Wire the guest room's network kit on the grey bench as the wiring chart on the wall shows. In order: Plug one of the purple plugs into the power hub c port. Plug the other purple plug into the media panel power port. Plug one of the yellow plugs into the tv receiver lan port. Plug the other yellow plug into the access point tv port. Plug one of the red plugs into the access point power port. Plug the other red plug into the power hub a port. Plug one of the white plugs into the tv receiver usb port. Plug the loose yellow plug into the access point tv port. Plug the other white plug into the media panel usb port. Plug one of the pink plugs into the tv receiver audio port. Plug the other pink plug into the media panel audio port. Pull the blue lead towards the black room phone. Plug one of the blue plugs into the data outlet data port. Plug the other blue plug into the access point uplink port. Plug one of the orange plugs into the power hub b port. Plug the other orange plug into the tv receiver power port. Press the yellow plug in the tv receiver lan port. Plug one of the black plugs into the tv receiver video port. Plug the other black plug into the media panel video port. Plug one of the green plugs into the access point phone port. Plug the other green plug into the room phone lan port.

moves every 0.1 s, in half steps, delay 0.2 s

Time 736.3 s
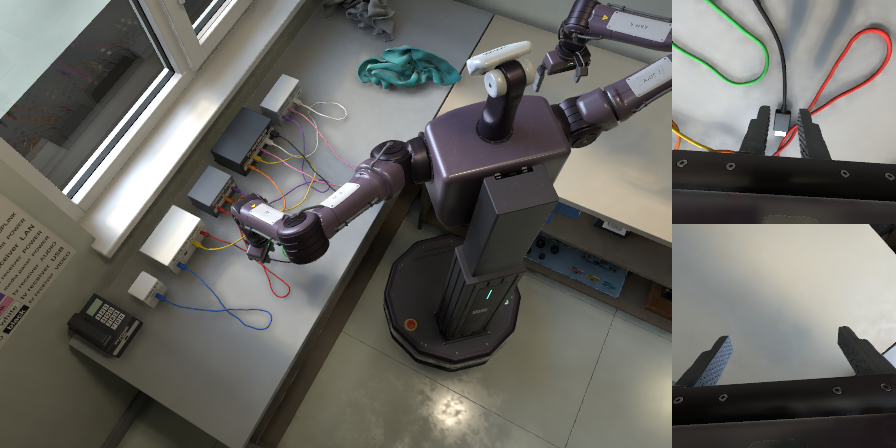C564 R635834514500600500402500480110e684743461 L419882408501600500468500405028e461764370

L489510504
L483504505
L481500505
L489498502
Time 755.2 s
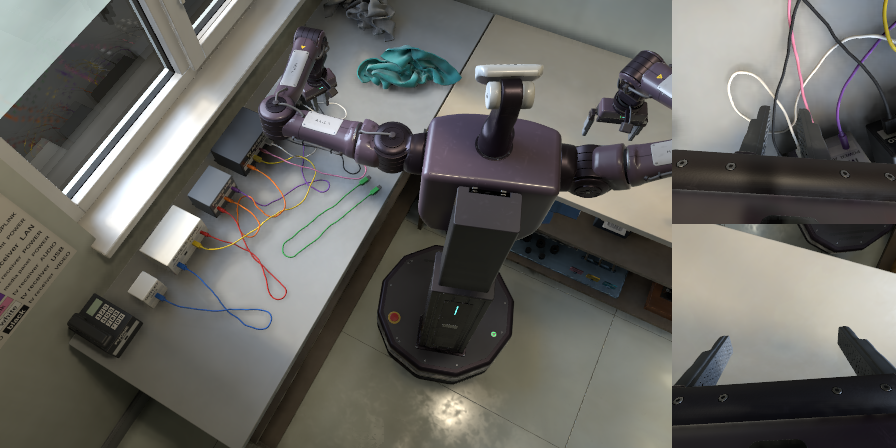C564 R662834468500600500402500521110e685743399 L460863530500600500413500450028e441782460

B461511494
B454513493
B449514492
B444515491
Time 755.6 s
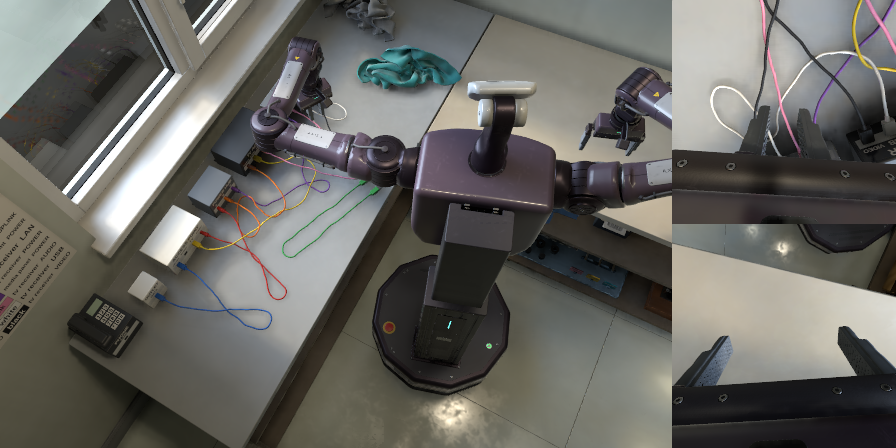C564 R658834456500600500402500522110e679743385 L456863521500600500413500451028e436782449

B440517491
B437518491
B436518490
B435518490
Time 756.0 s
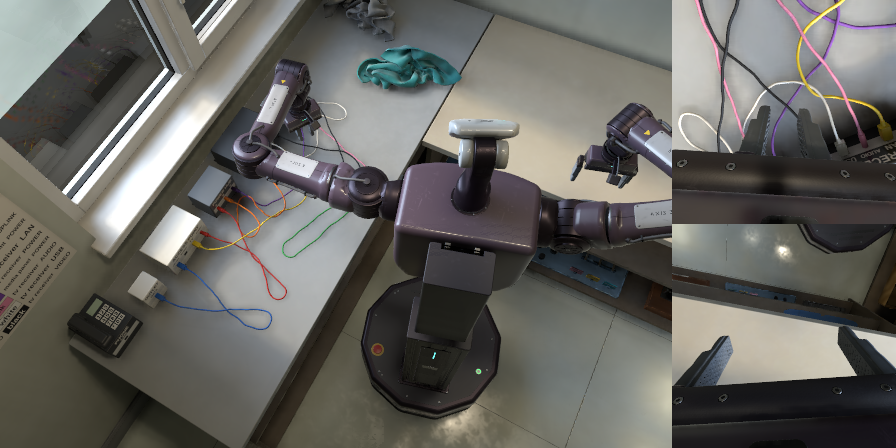C564 R646834429500600500403500525110e666743359 L447863499500600500411500454028e425782430

B435518490
B437517490
B440517491
B445516492
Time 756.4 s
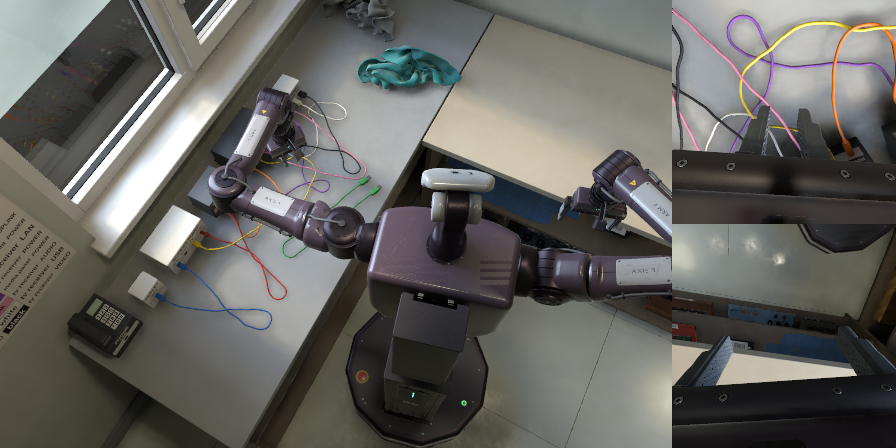C564 R632834399500600500404500528110e651743330 L436863476500600500410500457028e412782408

B450514492
B455512493
B462510494
B470508495
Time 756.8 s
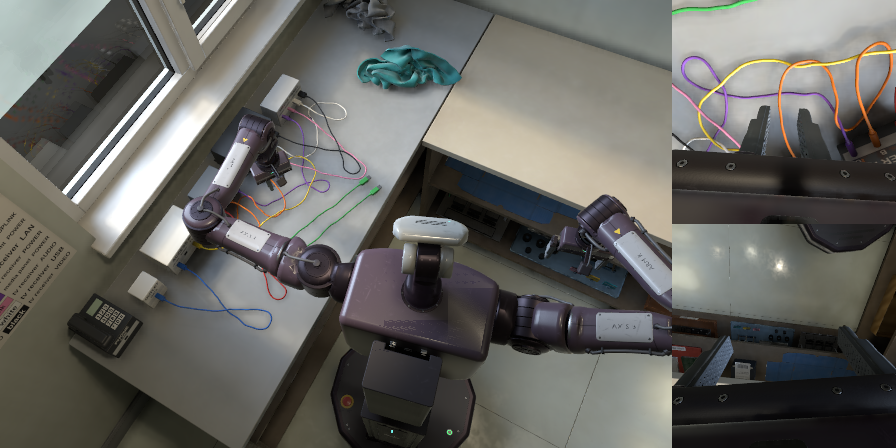C564 R620833374500600500405500530110e637743305 L425863456500600500409500459028e400782389

B478506497
B486504498
hold
hold
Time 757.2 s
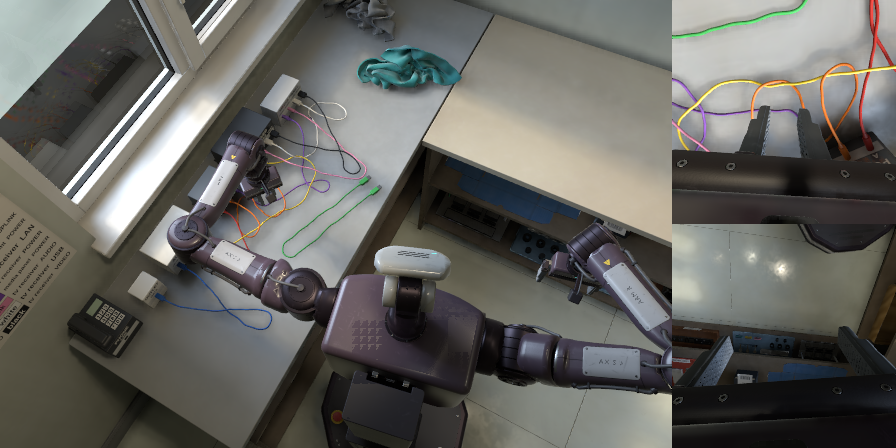C564 R613833360500600500405500532110e629743291 L419863445500600500408500460028e394782379

hold
hold
hold
hold
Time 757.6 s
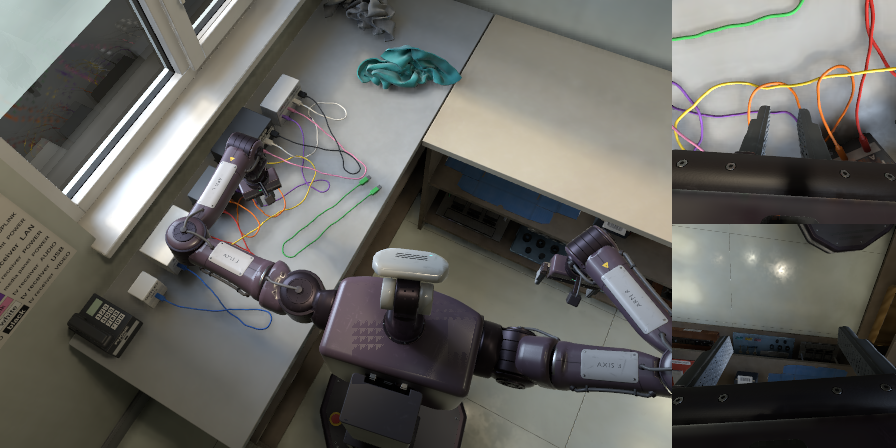C564 R612834360500600500405500532110e628743290 L419863445500600500408500461028e393782378

hold
hold
hold
L521500506500510500500
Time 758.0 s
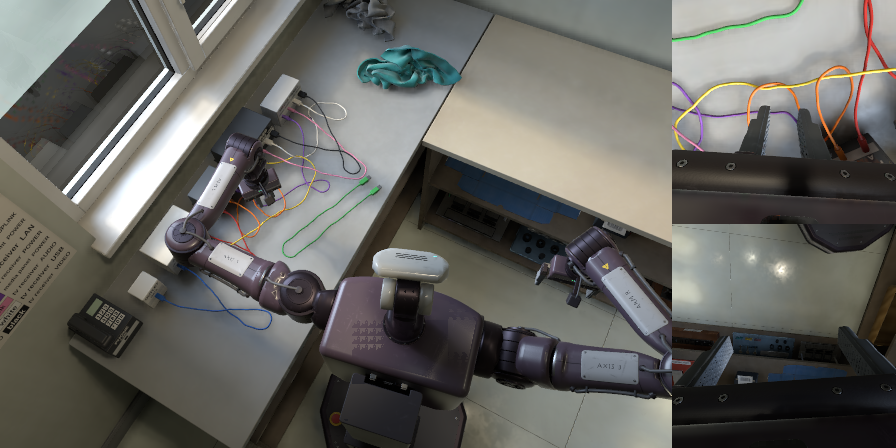C564 R612834359500600500405500532110e628743289 L419863444500600500408500461028e393782377

L544502513500524500500
L573502524500538500500
L598504533500550500500e544492564
L611506537500556500500e561476575
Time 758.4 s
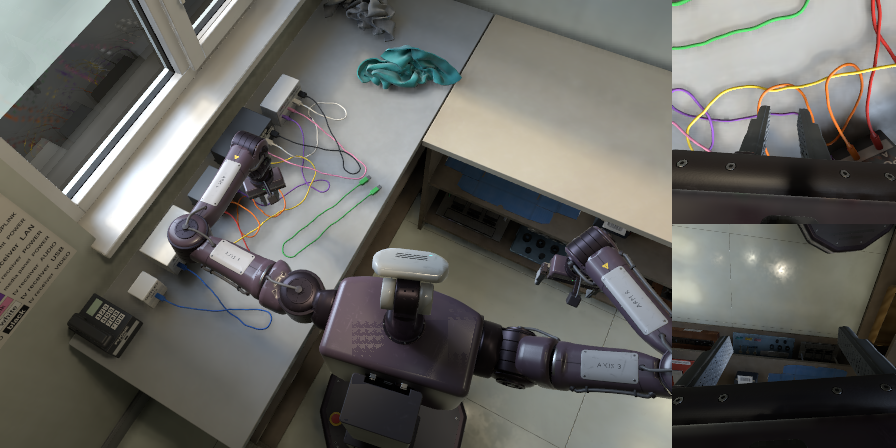C564 R612834359500600500405500532110e628743289 L424864446500600500405500469028e395782381

L613504539500560500500e572464579
L613500539500560500500e583462577
L611500539502560500500e588472569
L611504541502560500500e593480562
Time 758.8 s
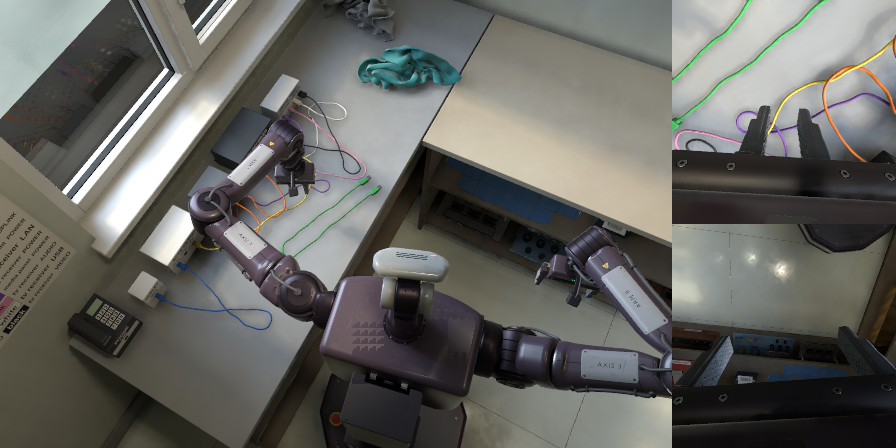C564 R612834360500600500405500532110e628743289 L447865454500600499401500511028e407777396

L611508539500558500500
L609510538500556498500
L602512535500554498500
L577508525502540500500
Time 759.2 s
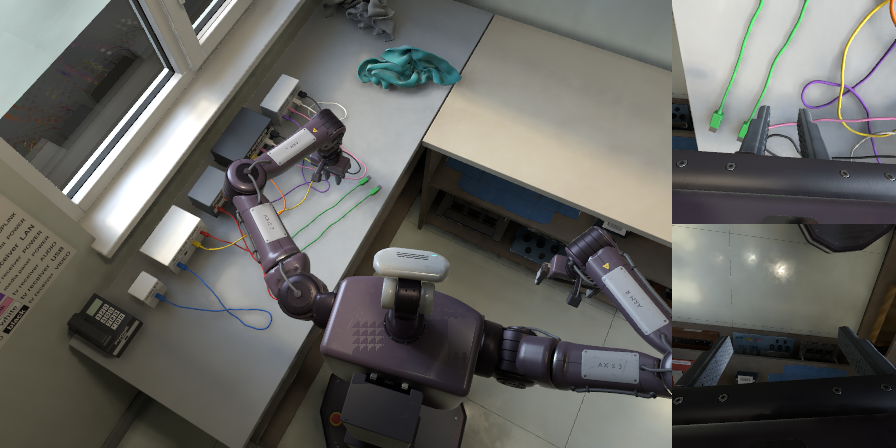C564 R612834359500600500405500532110e628743289 L472866463499600499416500554028e428772410

L550504514502526500500
L521502506500514498500
L504500501
hold
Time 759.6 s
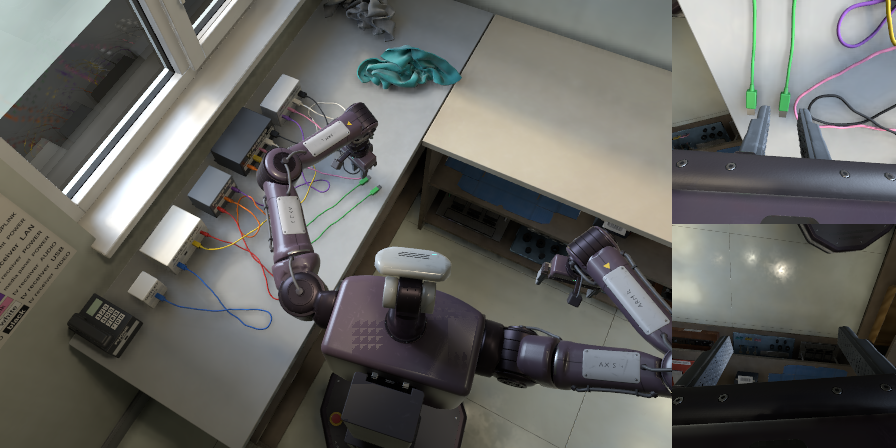C564 R613834359500600500405500532110e628743289 L489868469499600500435500576028e445773416

hold
hold
hold
L496498499
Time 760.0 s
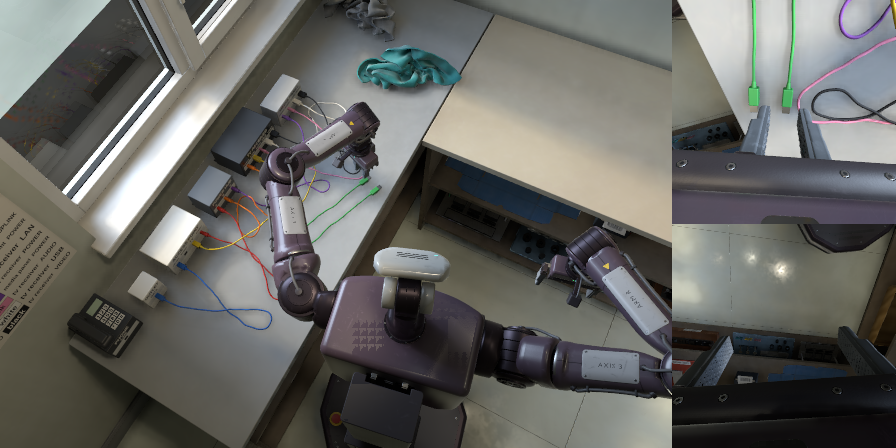C564 R612834359500600500405500532110e628743289 L491869469500600500438501579028e446774416

hold
hold
hold
L510516488
L524534476
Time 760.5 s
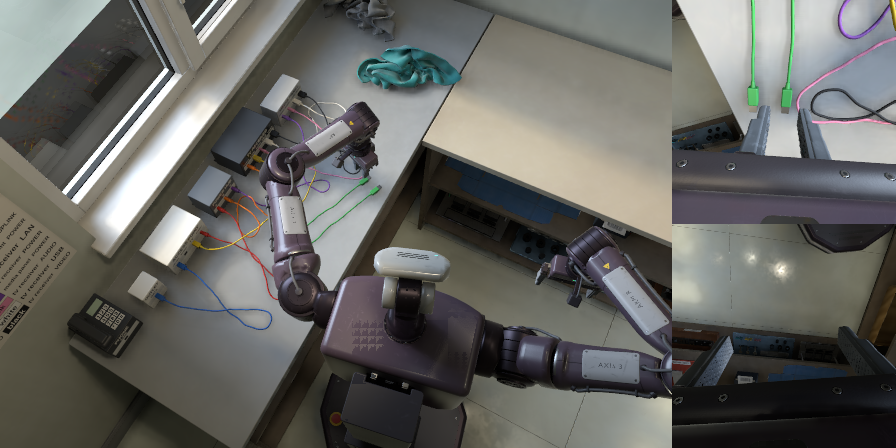C564 R613834359500600500405500532110e628743289 L491869470500600500438500579028e446774416

L536550465502500500500
L540558464502498500500e523526506
L526558476
L510550489
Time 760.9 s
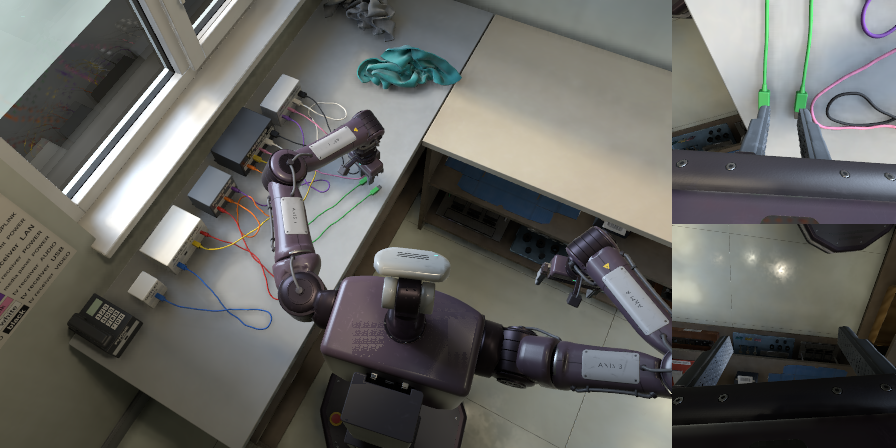C564 R613834359500600500405500532110e628743289 L496876465500600500438500579028e447777416

L501538496
L498526498
L496512499
L498502498
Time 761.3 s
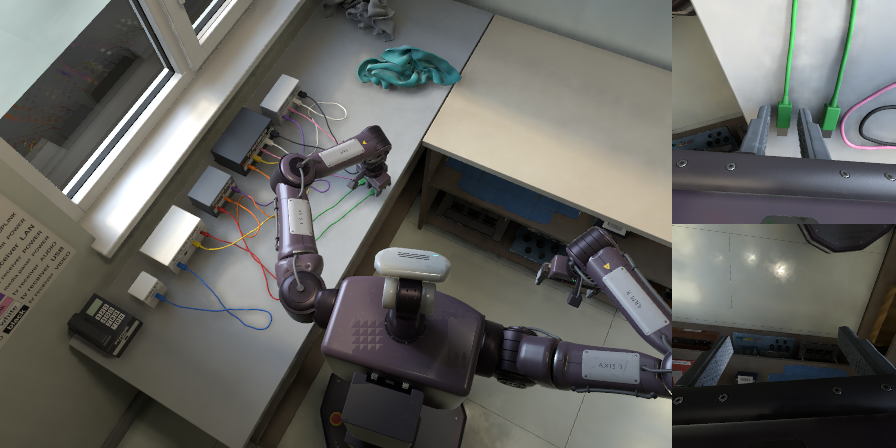C564 R613834359500600500405500532110e628743289 L500887462500600500438500578028e451783417

hold
L498498498500500500472
hold
hold
hold
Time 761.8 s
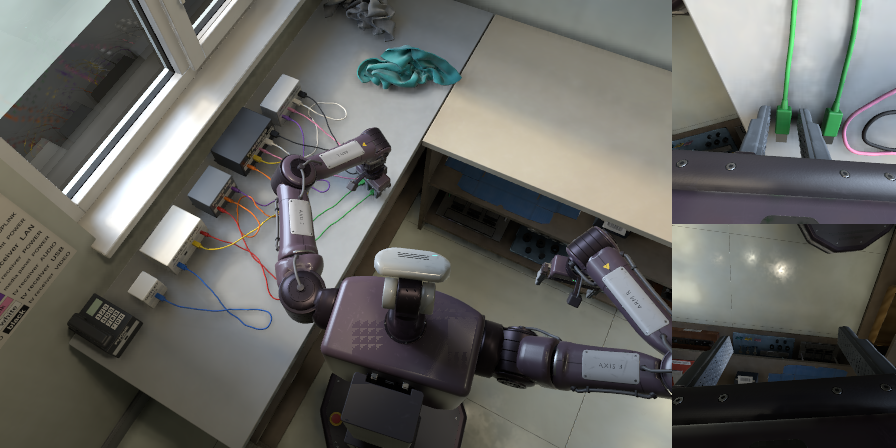C564 R613834359500600500405500532110e628743289 L499889462500600500438500578028e451784417

hold
hold
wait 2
L498476498
L495452495500498500500
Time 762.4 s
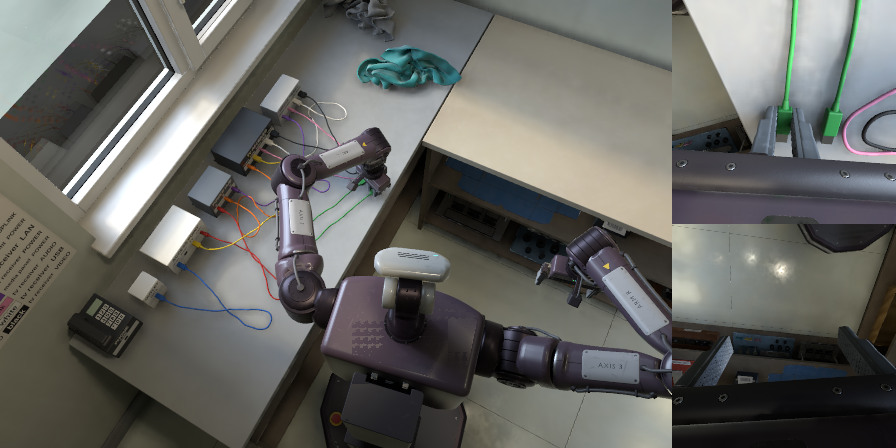C564 R613834359500600500405500532110e628743289 L499889462500600500438500578014e451784417

L472434485500488500500
L444430472500478500500e432460485
L417446462500466500500e409468473
L398470453498458500500e401488463
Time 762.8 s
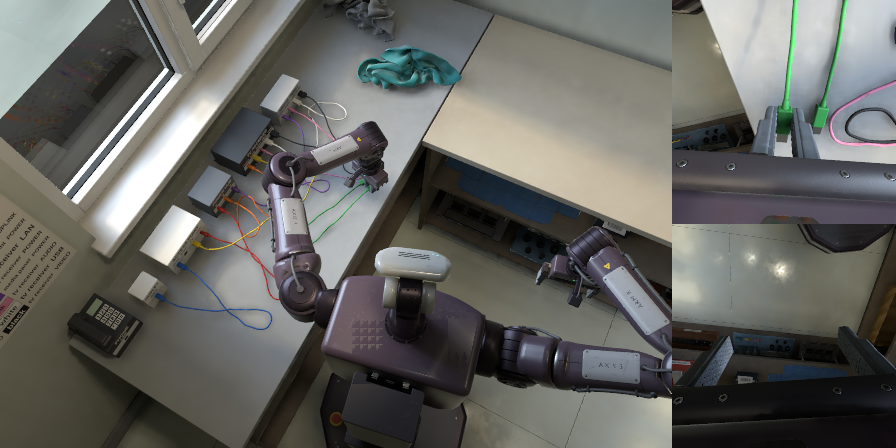C564 R613834359499600500405500532110e628743289 L496878460500600501433499574014e446779416

L393482450498456500500e402500455
L393482450500454500500e406498446
L393486448500454500500
L393486448500454500500
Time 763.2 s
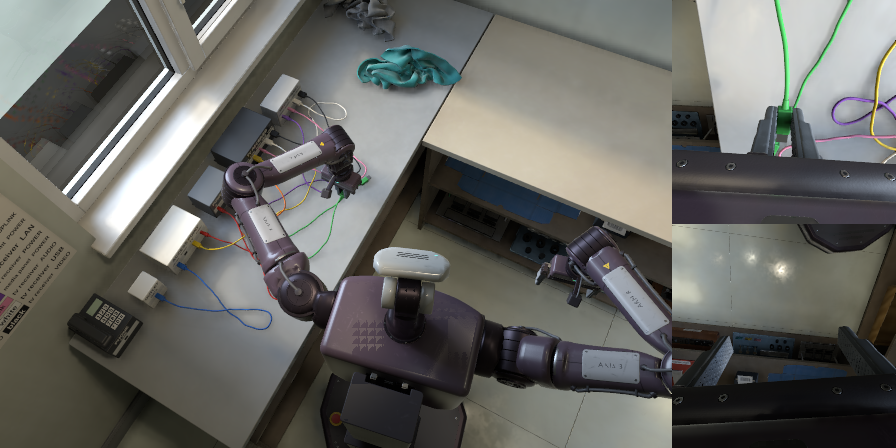C564 R613834359500600500405500532110e628743289 L476871452500600501415500553014e423775408

L393488448498454500500
L395492448498454500500
L395496450500456500500
L393498448500456502500
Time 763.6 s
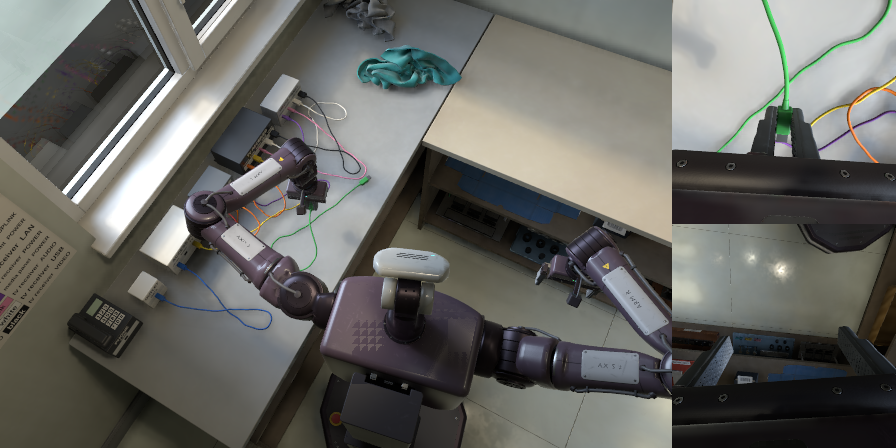C564 R612834359500600500405500532110e628743289 L449868440500600500401500515014e402777391

L393498448500454502500
L395500448500454500500
L395502448500454500500
L395504448500454500500e481506418
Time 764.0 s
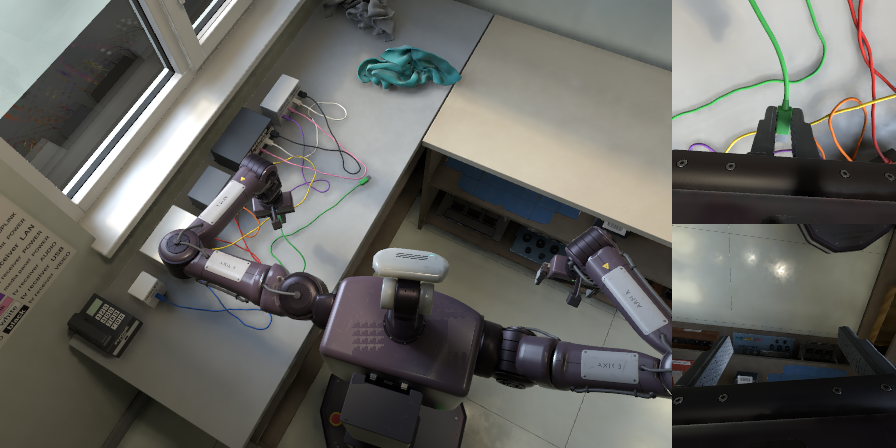C564 R612834359500600500405500532110e628743289 L426868429500600501402500480014e389783370

Re499494506 L395506448500454500500e488484425
Re497496504 L393506448500454502500e493466434
Re496498501 L393506450502454502500e497458443
L394506452502454502500e500456449
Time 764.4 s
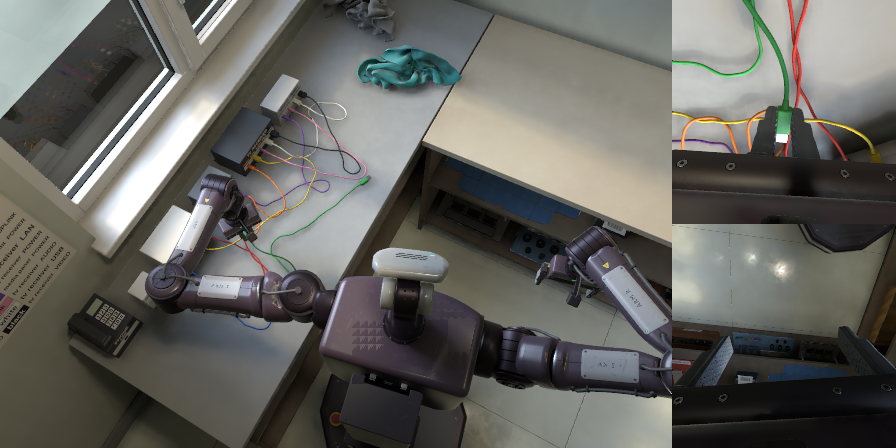C564 R612834359500600500405500532110e628742290 L402869418500600500415500447014e384784351

L395508450502456502500e503474460
L398512455502458502500e502494466
L412526471502468500500e501500496
L429538490500480500500e498502522
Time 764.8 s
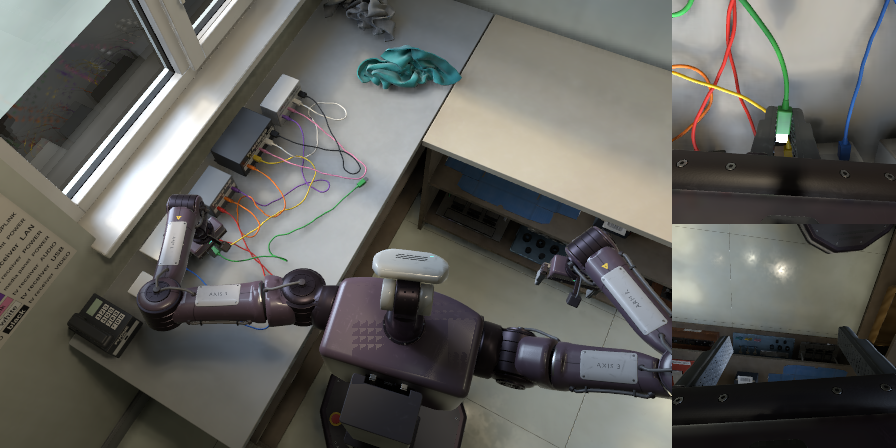C564 R612834359500600500405500532110e627742289 L381871409499600501436500424014e384776339

L453538502500490502500e498510526
L474530508
L489516504
L498502500
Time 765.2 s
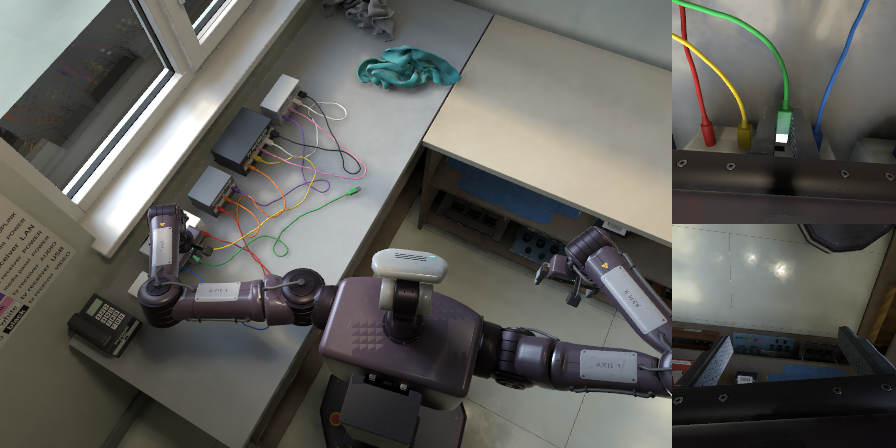C564 R612834360500600500405500532110e627742290 L364879406498600501450500413014e384777341

hold
hold
hold
hold
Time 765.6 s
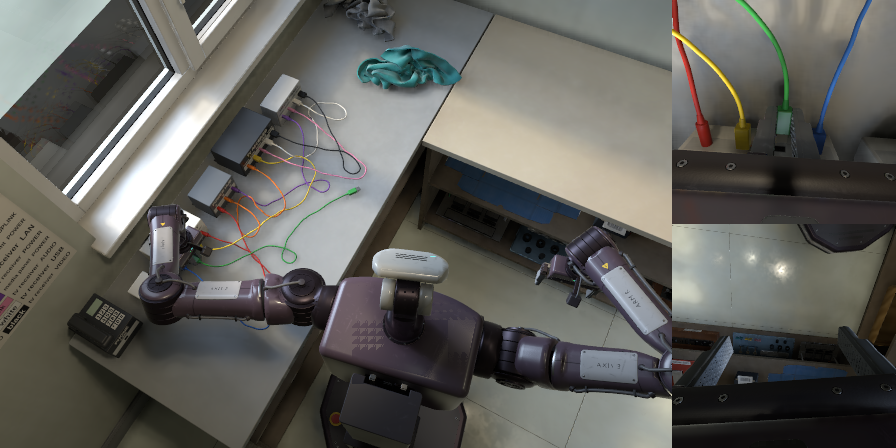C564 R612834359500600500405500532110e627742289 L363881407498600501450500413014e384777343

L502498498
L504498499
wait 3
L500498500
L496496501
L491496503
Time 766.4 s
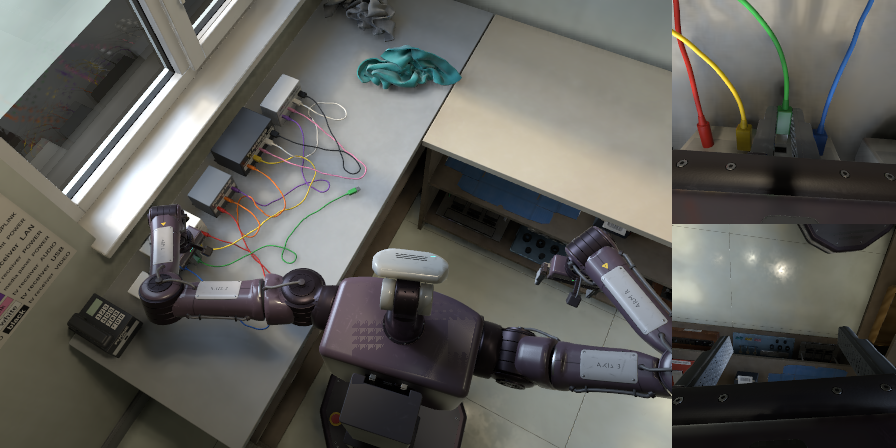C564 R612834359500600500405500532110e627742290 L363881407498600501450500413014e384777343

L491498503
L491498503
L491498505
L491498505502500502500
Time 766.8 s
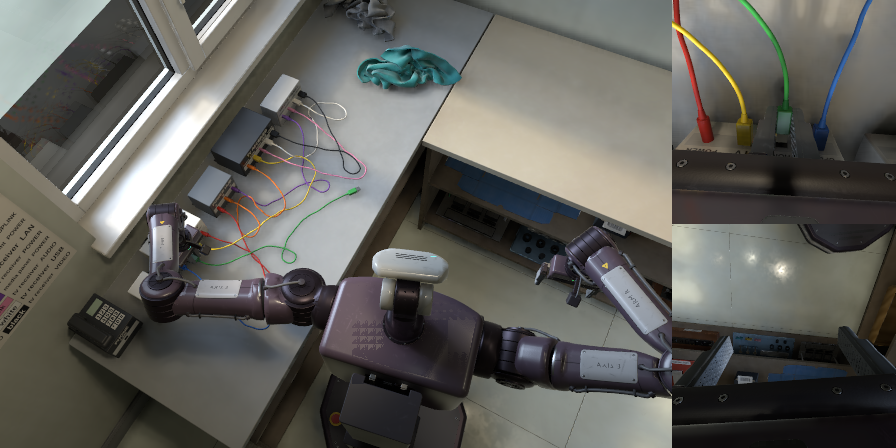C564 R612834359500600500405500532110e627742290 L362881408498600501450500413014e384778345

L491498503
L489498504
L487498506502500502500
L487498506
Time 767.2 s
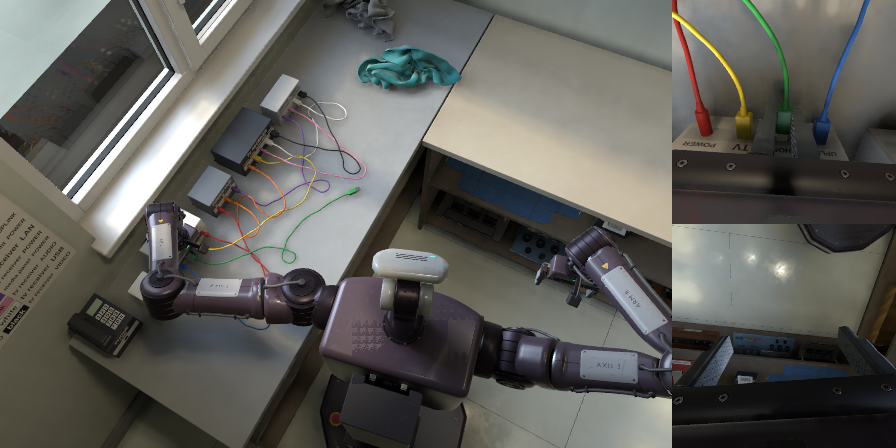C564 R612834359500600500405500532110e627742290 L360881409498600501450500413014e384778346

L485498508503500505500
L480498509
L480498511
L489498504
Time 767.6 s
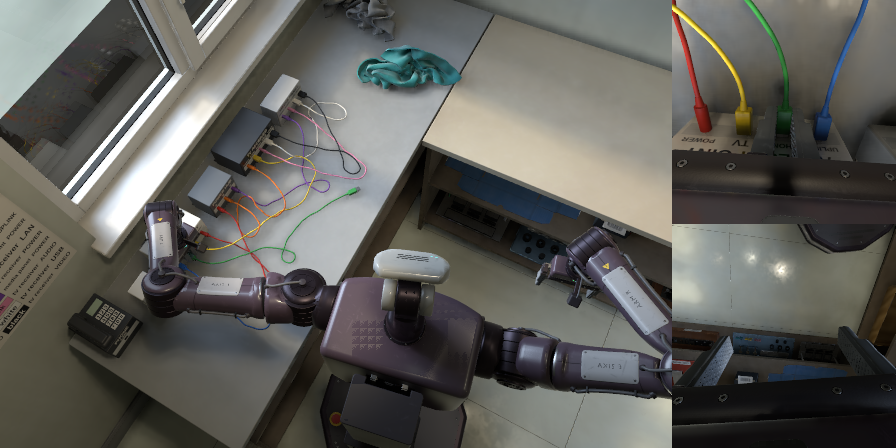C564 R613834359500600500405500532110e627742290 L359881410497600501450500413014e384778347

L493498503504500503500
L498498500
L503498496502500500500
L505498497500500500500
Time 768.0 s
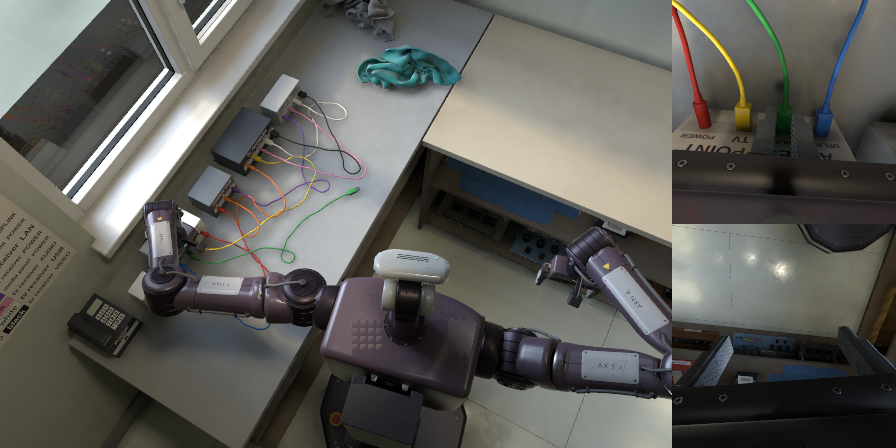C564 R613834359500600500405500532110e627742290 L358881410497600501450500413014e384778348

hold
hold
L505498497500500500510
L505498497500500498509
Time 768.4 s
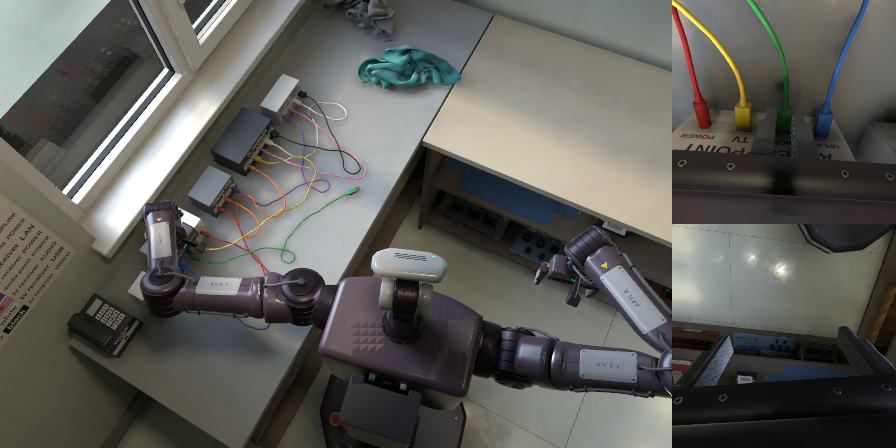C564 R612834359500600500405500532110e627742290 L358881410497600502450500413014e384778347

hold
hold
hold
hold
hold
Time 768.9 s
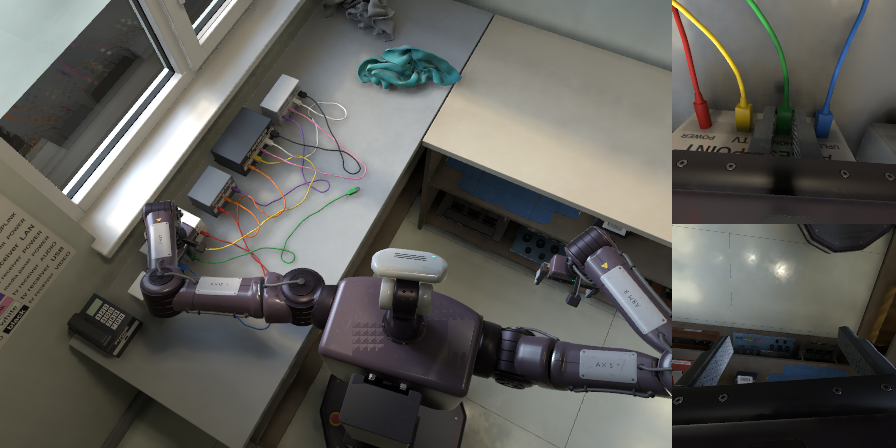C564 R612834359500600500405500532110e627742289 L358881410498600502450501413023e384778347

hold
L500494498
L503476496
L511458498500504502500
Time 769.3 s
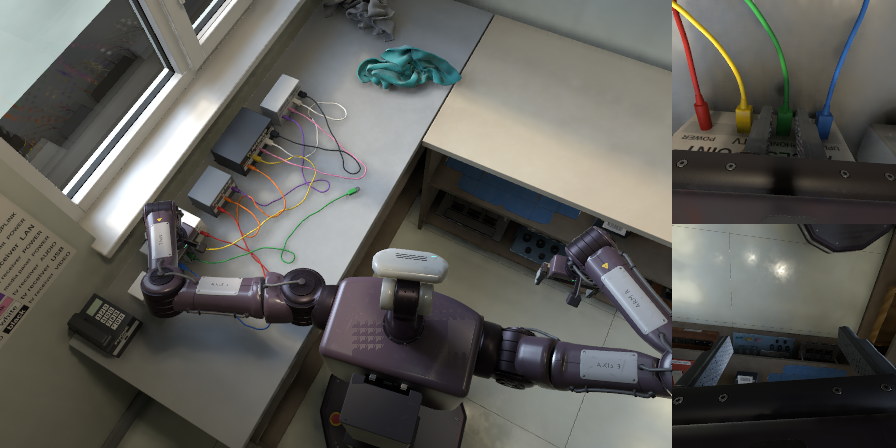C564 R612834359500600500405500532110e627742289 L358881410498600502450501413023e384778347

L542454513500520500500
L580462532498538498503
L598470543498548500500
L604476546498552500500
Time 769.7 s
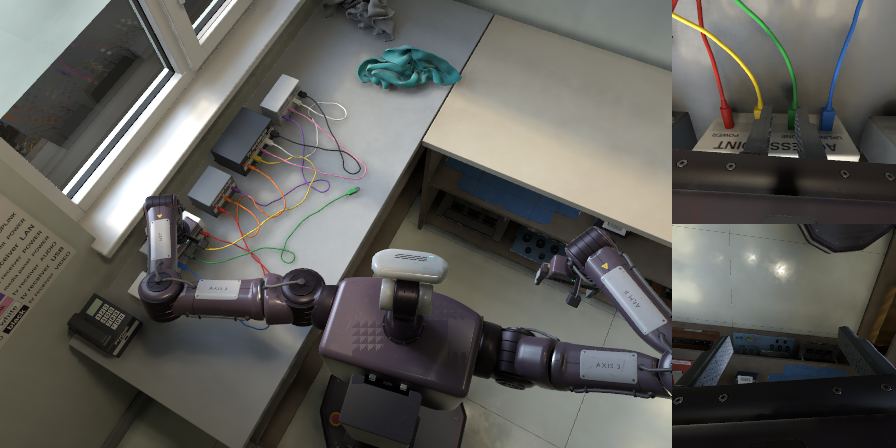C564 R612834359500600500405500532110e627742289 L365873412498600502441501419023e384777344

L606480544498554500500
L606482544498554500504e505498545
L606486544498554498500e509502558
L609490542498554498500
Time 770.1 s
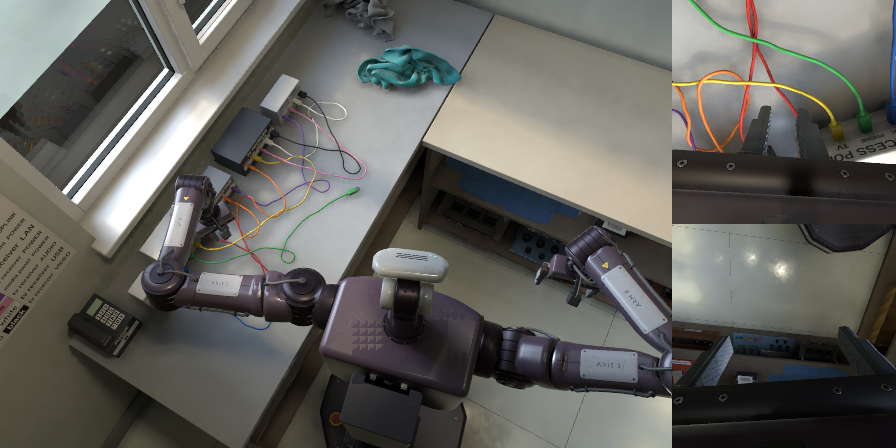C564 R612834360500600500405500532110e627742290 L385868421499600501417499445026e384777350

L608490544500554500500
L604492544500552500500
L587496537500544500500
L568498530500536500500
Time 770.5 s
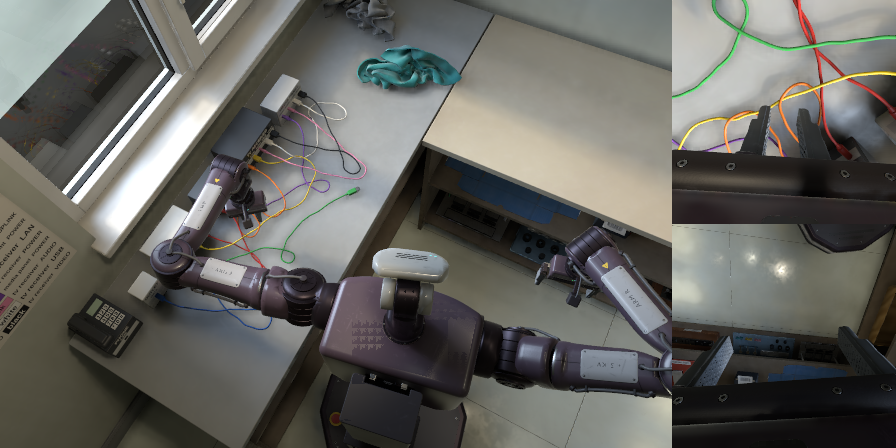C564 R612834359500600500405500532110e627742289 L412866432499600501401499489027e387779363

L561498524500532498500
Re500498502 L570500528500536498500e527506557
Re504506503 L589500537500546500500e540500574
L608500548502554502500e555496586
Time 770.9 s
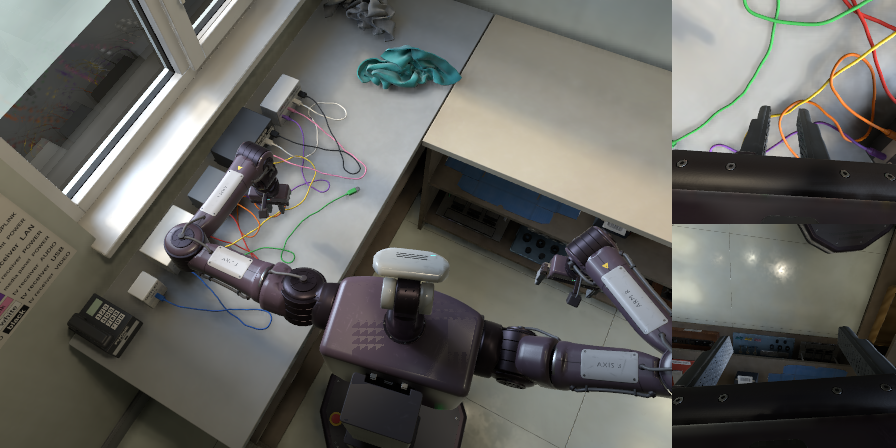C564 R612834359500600500405500532110e627742289 L428866439500600500402500518027e392784375

L610504547500554502500e564490588
Re501500504 L608506544500554500500e571476583
L606506544500554498500e583462577
L603504541500552500500e591460572
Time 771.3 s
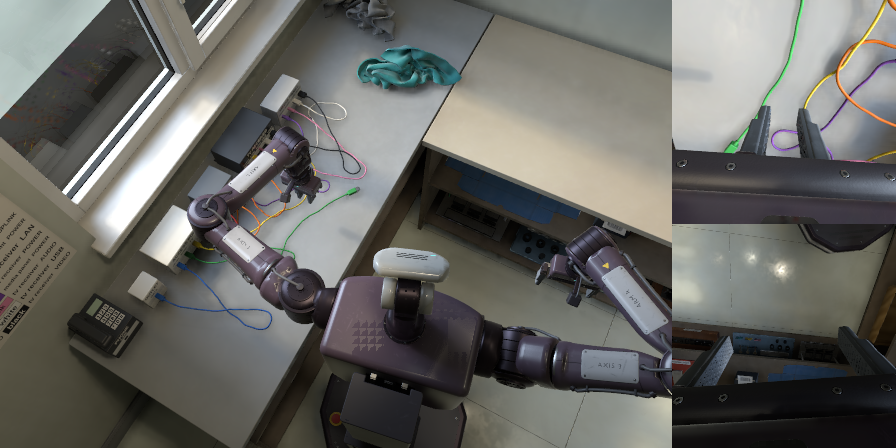C564 R613834360500600500405500532110e628743289 L451867449500600500416500555027e403783392

L600504543502552500500e595474562
L585504536502544500500e582488546
L561504524500530500500
L534502514500518498500
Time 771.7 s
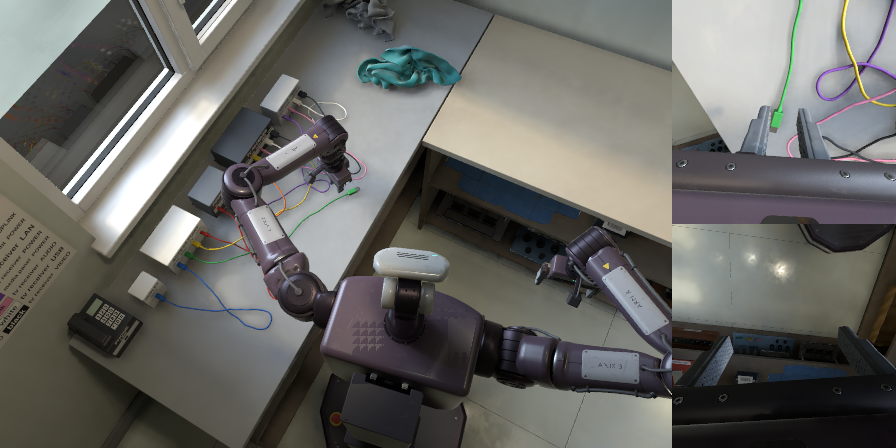C564 R612834359500600500405500532110e628743289 L471868457499600500441500581027e423776408

L512500504
hold
hold
hold
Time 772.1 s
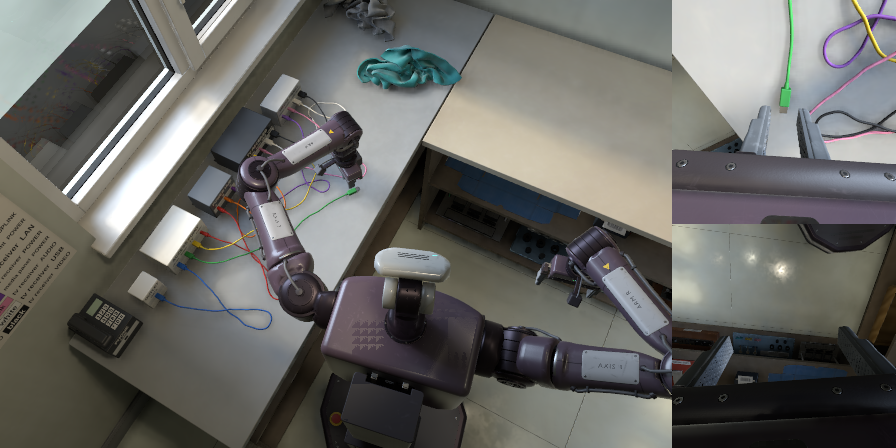C564 R613834359500600500405500532110e628743289 L481869461500600500455500589027e431775412

hold
hold
hold
L496498497
hold
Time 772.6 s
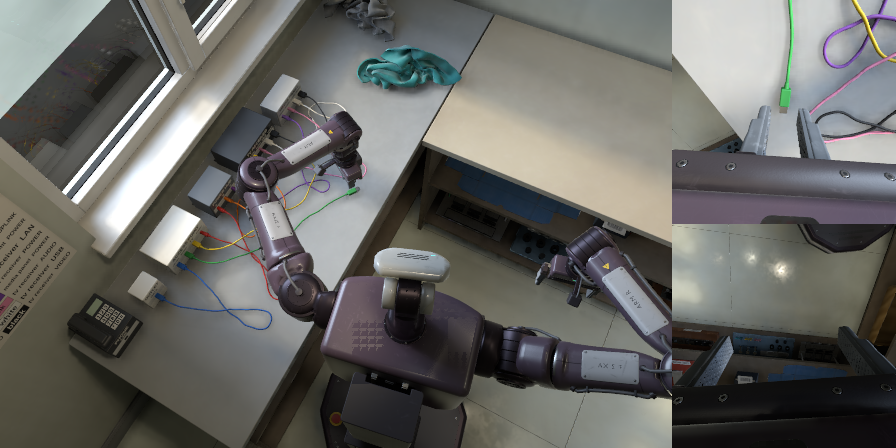C564 R613834359500600500405500532110e628743289 L480869461500600500455500589027e431775412

hold
hold
L502518500500502500500
L504540503
L503556505500502500500
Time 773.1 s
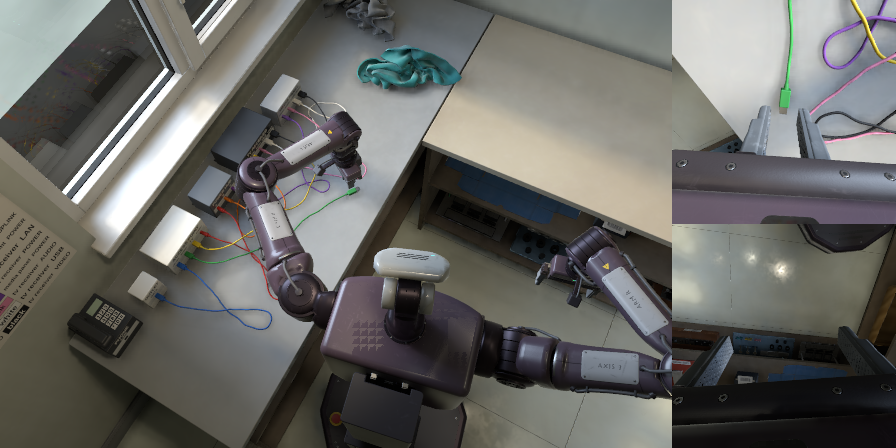C564 R613834359500600500405500532110e628743289 L480869461500600500455500589027e431775411

L503564507500504500500
L501558504
L500544500502500500500
L498530498
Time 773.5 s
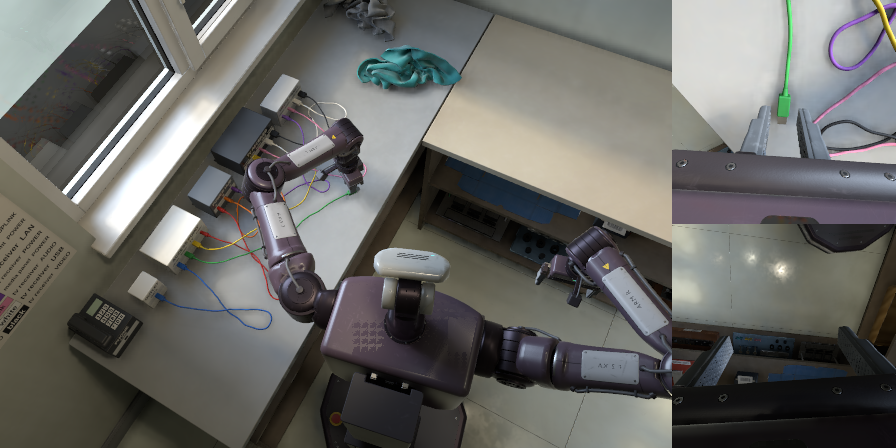C564 R613834359500600500405500532110e628743289 L481880463500600500457500590027e435781413

L500520498
L498510498
L498502500
hold
